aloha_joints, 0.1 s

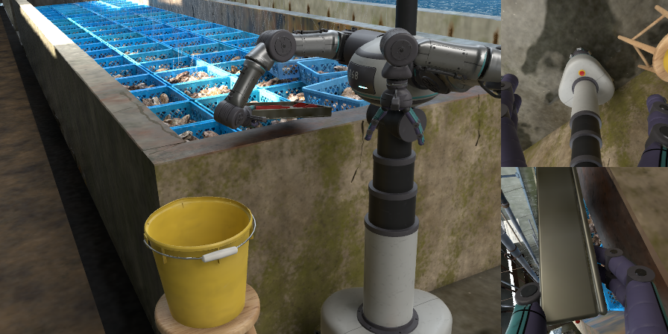R joints 105 0 8 66 -40 -106 -19, 294 -258 900, -72 -61 -33, 25 21 -95, 0, tips 0 -1 93, 8 8 98, -8 8 98. L joints 142 79 56 110 105 103 -15, 271 330 1005, 0 0 -100, 71 -71 0, 83, tips 0 50 96, 8 -49 97, -8 -49 97. Torso joints 292. Camera 915 1119 1363, -37 -85 -38, -91 42 -6
[2.480, 1.378, 0.984, 1.920, 1.828, 1.806, -0.263, 1.00, 0.000, 0.050, 0.096, 0.008, -0.049, 0.097, -0.008, -0.049, 0.097, 1.827, -0.007, 0.136, 1.146, -0.702, -1.851, -0.324, 0.00, 0.000, -0.001, 0.093, 0.008, 0.008, 0.098, -0.008, 0.008, 0.098, 0.292]

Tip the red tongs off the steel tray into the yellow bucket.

[2.480, 1.379, 0.984, 1.920, 1.827, 1.806, -0.264, 1.00, 0.000, 0.050, 0.096, 0.008, -0.049, 0.097, -0.008, -0.049, 0.097, 1.992, -0.047, 0.205, 1.168, -0.655, -1.870, -0.354, 0.00, 0.000, 0.018, 0.079, 0.008, -0.023, 0.076, -0.008, -0.022, 0.076, 0.292]
